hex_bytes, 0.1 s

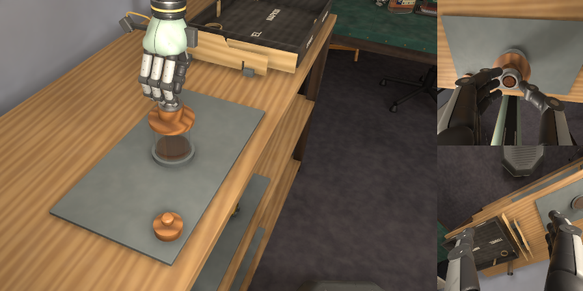R 257 215 873, 0 100 0, -72 0 -70, 126, tips 0 -75 145, 23 74 147, 0 74 147, -23 74 147. L -82 408 623, -3 100 -9, 43 9 90, 33, tips 0 25 145, 23 -22 146, 0 -26 147, -23 -21 146. Base. Camera 576, 2 66 75, 100 -3 0

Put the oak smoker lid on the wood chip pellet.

800800800800800800000800800800800800800800800800800800800800800800800800800BEE8008008008007F0802800800800800800800800800800
